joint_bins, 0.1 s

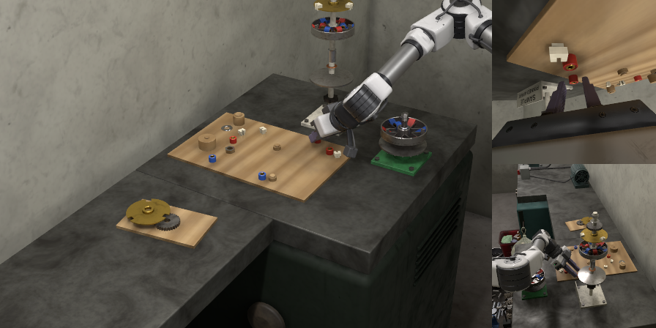R joints 55 101 -105 120 -130 89 -65, 771 -98 893, 50 -50 -70, 71 70 0, 31. Torso joints 621. Base. Camera 464 1569 1856, 25 -82 -52, -96 -27 -3

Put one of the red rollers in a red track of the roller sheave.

128 127 127 128 127 128 129 72 128 128 128 128
